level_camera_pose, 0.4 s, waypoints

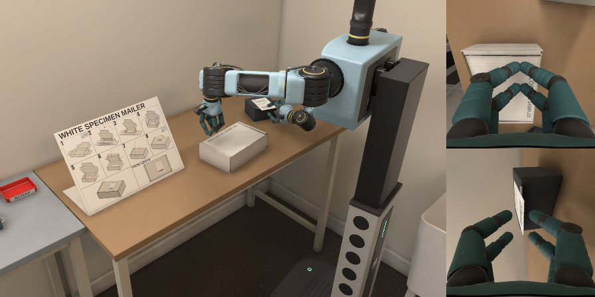R 236 907 1783, -53 17 83, 7 98 -16, 22, tips 19 -19 131, 19 20 131, -19 20 131, -19 -20 131. L -37 850 1484, 0 100 0, -75 0 66, 0, tips 19 5 131, 19 -7 131, -19 -7 131, -19 6 131. Base. Camera 991, 0 53 85, 100 -1 0
R559727696447517583507598484022t500500500i500500500m500500500r500500500 L491713621500600500425500566000t500500500i500500500m500500500r500500500 B500500500

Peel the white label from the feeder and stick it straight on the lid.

R556728700447517583507598484016i500498500m500499500r500502500 Lt500499499i500503499m500504498r500496498
